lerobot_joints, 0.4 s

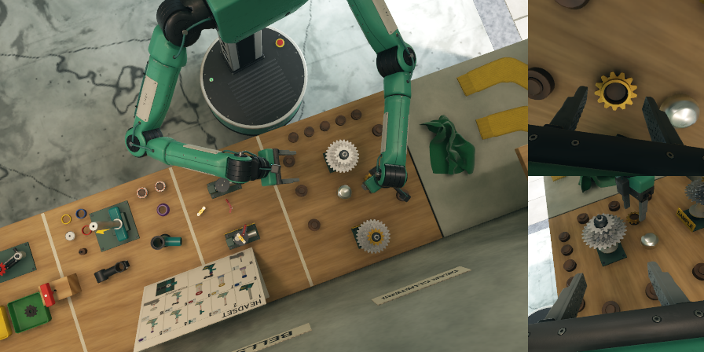R joints 37 46 -33 115 -97 63 -23, 575 -143 205, 30 75 -59, 93 -38 0, 77. L joints 66 11 -62 53 -123 93 41, 751 106 47, 0 0 -100, 10 -99 0, 70. Torso joints 666. Base. Camera 652 -293 1457, -8 4 -100, 48 88 0
{"right_j1.pos": 37.1, "right_j2.pos": 46.0, "right_j3.pos": -33.4, "right_j4.pos": 115.3, "right_j5.pos": -97.5, "right_j6.pos": 63.4, "right_j7.pos": -22.6, "right_grip.pos": 70, "left_j1.pos": 65.9, "left_j2.pos": 10.6, "left_j3.pos": -61.9, "left_j4.pos": 52.7, "left_j5.pos": -122.8, "left_j6.pos": 92.6, "left_j7.pos": 41.2, "left_grip.pos": 63, "t1.pos": 665.7, "forward.pos": 0.0, "left.pos": 0.0, "turn_left.pos": 0.0}

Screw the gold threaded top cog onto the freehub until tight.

{"right_j1.pos": 37.2, "right_j2.pos": 46.0, "right_j3.pos": -33.3, "right_j4.pos": 115.3, "right_j5.pos": -97.4, "right_j6.pos": 63.5, "right_j7.pos": -22.6, "right_grip.pos": 70, "left_j1.pos": 63.6, "left_j2.pos": 9.1, "left_j3.pos": -55.7, "left_j4.pos": 52.8, "left_j5.pos": -128.9, "left_j6.pos": 95.3, "left_j7.pos": 86.2, "left_grip.pos": 63, "t1.pos": 664.8, "forward.pos": 0.0, "left.pos": -0.1, "turn_left.pos": 0.0}
